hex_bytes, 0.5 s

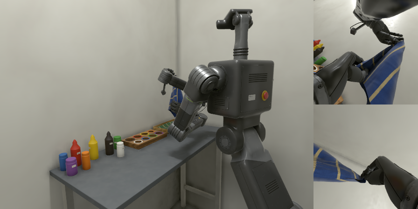R 114 22 1359, 71 5 70, -68 -17 71, 0, tips 10 50 122, 22 45 124, 0 54 128, -13 47 122, -28 49 110. L 118 201 1335, -51 -23 83, 72 42 55, 0, tips 14 -50 120, 20 -58 125, 4 -55 124, -13 -52 122, -28 -54 110. Base. Camera 448, 0 16 99, 100 3 0

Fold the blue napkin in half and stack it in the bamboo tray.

800800800800800800FFF800800800800800800800800800800800800800800800800800800800800800FFF80080080080280C7FA800800800800814800800800800800800800
